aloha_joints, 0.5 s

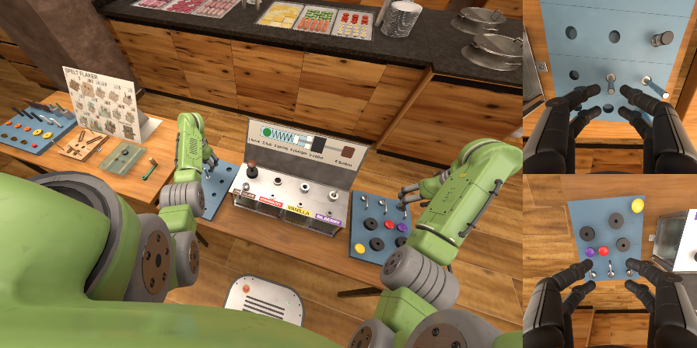R joints 24 -4 73 47 114 154 3, 494 -379 236, 0 0 -100, 4 100 0, 46, tips 18 -31 147, 18 31 146, -18 31 146, -18 -31 146. L joints 25 12 43 38 142 115 24, 537 410 88, 0 0 -100, 4 100 0, 26, tips 18 21 147, 18 -21 146, -18 -20 146, -18 21 146. Torso joints 778. Base. Camera 101 20 832, 52 16 -84, 28 -96 0
[0.437, 0.218, 0.755, 0.670, 2.472, 2.015, 0.427, 0.21, 0.018, 0.021, 0.147, 0.018, -0.021, 0.146, -0.018, -0.020, 0.146, -0.018, 0.021, 0.146, 0.416, -0.073, 1.274, 0.815, 1.997, 2.695, 0.048, 0.37, 0.018, -0.031, 0.147, 0.018, 0.031, 0.146, -0.018, 0.031, 0.146, -0.018, -0.031, 0.146, 0.778, 0.000, 0.000, 0.000]

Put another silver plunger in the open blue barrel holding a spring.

[0.440, 0.225, 0.750, 0.666, 2.473, 2.013, 0.425, 0.10, 0.018, 0.014, 0.147, 0.018, -0.014, 0.147, -0.018, -0.015, 0.146, -0.018, 0.014, 0.147, 0.415, -0.073, 1.274, 0.815, 1.997, 2.695, 0.048, 0.37, 0.018, -0.031, 0.147, 0.018, 0.031, 0.147, -0.018, 0.031, 0.147, -0.018, -0.031, 0.147, 0.778, 0.000, 0.000, 0.000]
